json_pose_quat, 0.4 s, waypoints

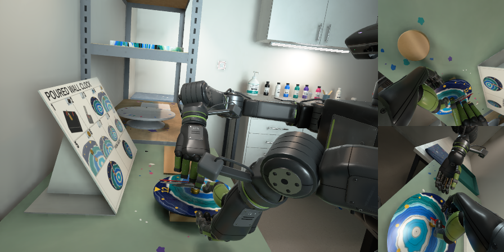R 502 63 909, 2 -1 -100, 4 100 -1, 11, tips 17 28 108, 17 65 108, 6 43 74, -10 41 66, -21 39 60. L 496 169 925, 24 -94 -25, -10 -28 95, 35, tips 15 -23 124, 21 -72 125, 4 -74 126, -12 -76 122, -27 -80 110. Base. Camera 590 604 1181, -11 -97 -24, -99 9 9
{"right": {"position": [0.502, 0.063, 0.909], "rotation": [0.010, 0.018, 1.000, -0.004], "gripper": 0.011, "thumb": [0.017, 0.028, 0.108], "index": [0.017, 0.065, 0.108], "middle": [0.006, 0.043, 0.074], "ring": [-0.010, 0.041, 0.066], "little": [-0.021, 0.039, 0.060]}, "left": {"position": [0.496, 0.169, 0.925], "rotation": [0.599, 0.790, 0.035, 0.128], "gripper": 0.035, "thumb": [0.015, -0.023, 0.124], "index": [0.021, -0.072, 0.125], "middle": [0.004, -0.074, 0.126], "ring": [-0.012, -0.076, 0.122], "little": [-0.027, -0.080, 0.110]}, "base": [0.000, 0.000, 0.000]}

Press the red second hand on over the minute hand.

{"right": {"position": [0.501, 0.051, 0.904], "rotation": [0.011, 0.019, 1.000, -0.002], "thumb": [0.017, 0.028, 0.107], "index": [0.017, 0.066, 0.108], "middle": [0.006, 0.044, 0.074], "ring": [-0.010, 0.041, 0.065], "little": [-0.021, 0.039, 0.059]}, "left": {"position": [0.495, 0.168, 0.926], "rotation": [0.598, 0.790, 0.034, 0.129]}}
